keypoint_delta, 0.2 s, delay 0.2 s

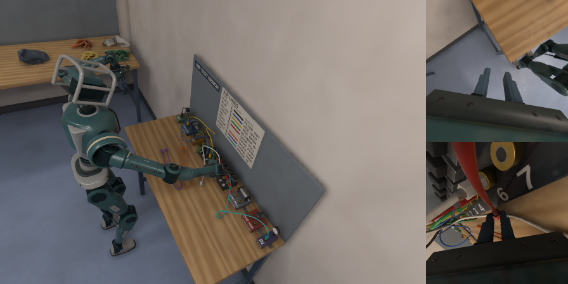R 128 1307 1070, -21 74 64, -4 65 -76, 14. L -482 1060 1515, 27 96 -9, -28 -1 -96, 27. Base. Camera 1344, 9 70 71, 99 -13 0

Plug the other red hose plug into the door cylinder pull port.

R500500500500496506499505495 L500500500500500500500500500
